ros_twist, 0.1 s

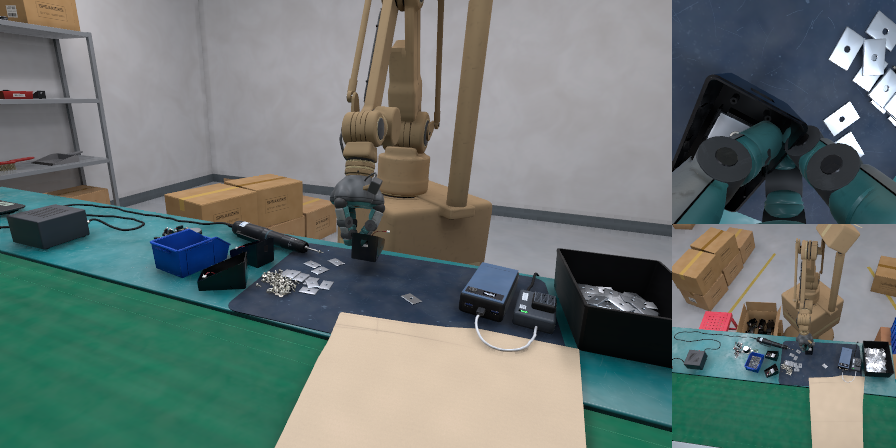R 341 322 71, 21 30 -93, 78 -62 -2, 1, tips 0 -12 120, 9 5 120, -8 5 119. Camera 656 980 342, -37 -87 -32, -92 38 2

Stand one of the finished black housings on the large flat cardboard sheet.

twist: {linear: {x: 0.002, y: 0.002, z: 0.122}, angular: {x: 0.00, y: 0.00, z: 0.00}}
gripper: {position: 0.000}
thumb: {thumb_x: 0.000, thumb_y: 0.000, thumb_z: 0.000}
index: {index_x: 0.001, index_y: 0.000, index_z: -0.009}
middle: {middle_x: -0.010, middle_y: 0.000, middle_z: -0.010}
